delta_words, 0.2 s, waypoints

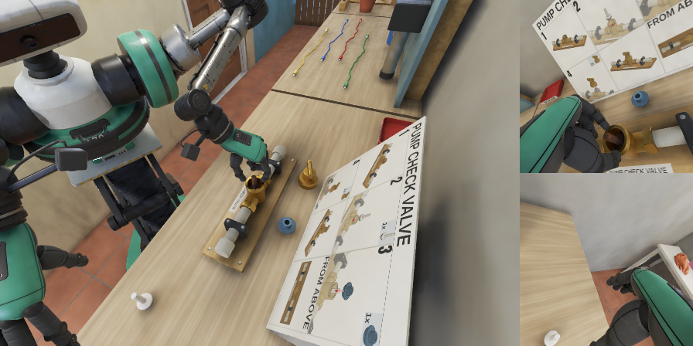R -277 349 75, 0 100 0, 32 0 -95, 96, tips 15 -12 123, 21 106 124, 4 106 125, -13 107 122, -28 104 102. L -41 450 368, 1 100 -1, -99 1 11, 21, tips 15 -22 125, 15 -72 125, 6 -43 74, -10 -40 66, -22 -39 60. Base. Camera 1396, -4 76 65, 100 5 0

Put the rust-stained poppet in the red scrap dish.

R right 0 L right 0 close 5t500494500i500505500m500500500r500500500l500500500 B500500500
